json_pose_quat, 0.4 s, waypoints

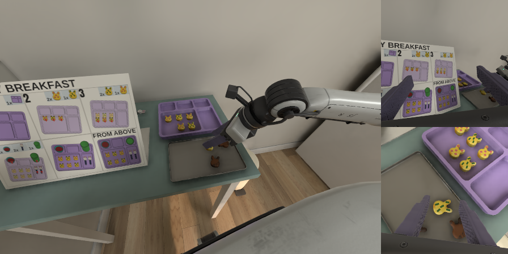R 402 -204 903, 44 30 -85, 57 -82 0, 59. L 323 298 1104, 71 -70 -6, -64 -68 34, 128. Base. Head -20 45. Camera 146 -28 1263, 67 -24 -71, -34 -94 0
{"right": {"position": [0.402, -0.204, 0.903], "rotation": [0.083, -0.917, -0.289, -0.263], "gripper": 0.059}, "left": {"position": [0.323, 0.298, 1.104], "rotation": [0.366, 0.712, -0.154, 0.579], "gripper": 0.128}, "base": [0.000, 0.000, 0.000], "head": [-0.350, 0.784]}

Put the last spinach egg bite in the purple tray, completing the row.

{"right": {"position": [0.403, -0.203, 0.875], "rotation": [0.084, -0.916, -0.291, -0.263], "gripper": 0.042}}
